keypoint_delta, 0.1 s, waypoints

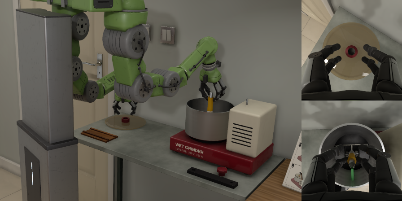R 298 521 1772, 21 93 29, 81 0 -59, 36, tips 19 -26 147, 18 26 146, -18 16 148, -18 -17 148. L -111 709 2082, 5 89 45, 100 -1 -10, 56, tips 19 36 146, 18 -36 146, -18 -36 147, -18 36 146. Base. Camera 784, 1 30 95, 100 -3 0

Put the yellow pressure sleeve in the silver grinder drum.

R500501500497501503504501498t500500500i500500500m500489496r500511496 L500505502505499500496500501t500499500i500500500m500500500r500500500 B500500500
